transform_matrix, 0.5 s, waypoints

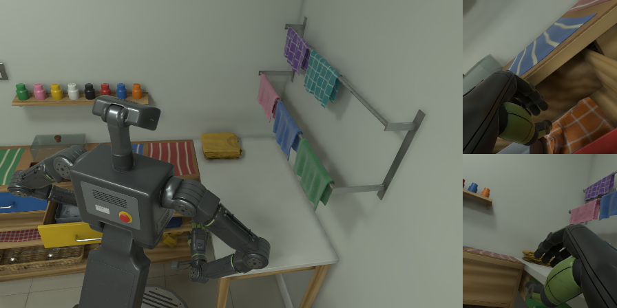R 234 -147 199, 72 57 -39, 50 -3 87, 37, tips 15 21 124, 21 73 125, 4 73 125, -13 73 122, -28 75 109. L 335 343 118, 40 20 -90, -81 -39 -44, 14, tips 15 -32 125, 21 -61 125, 4 -61 125, -13 -62 122, -28 -64 109. Base. Camera -687 -517 1383, 77 19 -60, 31 -95 10
right matrix: -0.485 0.499 0.718 0.234 0.819 -0.029 0.573 -0.147 0.307 0.866 -0.394 0.199; gripper: 0.037; thumb: 0.015 0.021 0.124; index: 0.021 0.073 0.125; middle: 0.004 0.073 0.125; ring: -0.013 0.073 0.122; little: -0.028 0.075 0.109
left matrix: 0.436 -0.808 0.397 0.335 -0.900 -0.388 0.198 0.343 -0.006 -0.443 -0.896 0.118; gripper: 0.014; thumb: 0.015 -0.032 0.125; index: 0.021 -0.061 0.125; middle: 0.004 -0.061 0.125; ring: -0.013 -0.062 0.122; little: -0.028 -0.064 0.109
base: 0.000 0.000 0.000

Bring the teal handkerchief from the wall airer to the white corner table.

right matrix: -0.484 0.500 0.718 0.235 0.819 -0.031 0.574 -0.147 0.309 0.865 -0.395 0.199; ring: -0.013 0.074 0.122; little: -0.028 0.076 0.109
left matrix: 0.437 -0.811 0.389 0.323 -0.900 -0.389 0.198 0.339 -0.009 -0.436 -0.900 0.156; thumb: 0.015 -0.032 0.124; middle: 0.004 -0.062 0.125; ring: -0.013 -0.063 0.122; little: -0.028 -0.065 0.109
